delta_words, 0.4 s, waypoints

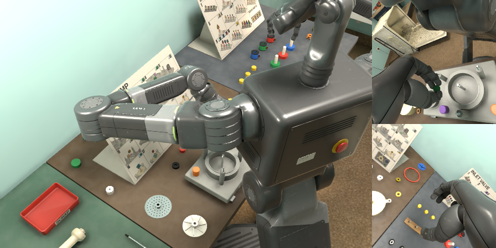R 346 787 1190, 0 100 -1, -90 1 44, 62, tips 15 8 124, 24 85 125, 6 85 125, -9 40 66, -21 39 59. L 123 929 849, 0 100 0, -98 0 18, 8, tips 15 -35 125, 24 -57 126, 7 -59 126, -10 -43 56, -22 -42 51. Base. Camera 1927, 0 72 69, 100 -1 0

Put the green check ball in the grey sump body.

R right 1 tipaway 0 close 1t500500500i500500500m500500500r500500500l500500500 L right 94 down 11 away 39 cw 14 tipright 1 close 8t501488496i499504498m499507497r500501500l501501500 B500500500
